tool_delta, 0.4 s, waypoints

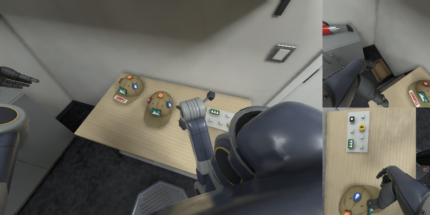R 107 531 361, -30 59 75, 53 76 -38, 47, tips 15 4 125, 15 89 125, 7 43 74, -9 40 66, -21 39 60. L -577 380 440, 53 77 36, 82 -35 -46, 96, tips 15 12 123, 21 -106 124, 4 -106 125, -13 -107 122, -28 -104 102. Base. Head -28 53. Camera 696, 0 80 60, 100 0 0

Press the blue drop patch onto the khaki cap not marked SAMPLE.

R497501494500500500499t500500500i500500501m500500500r500500500l500500500 L500499501500500500500 B500500500 E501499
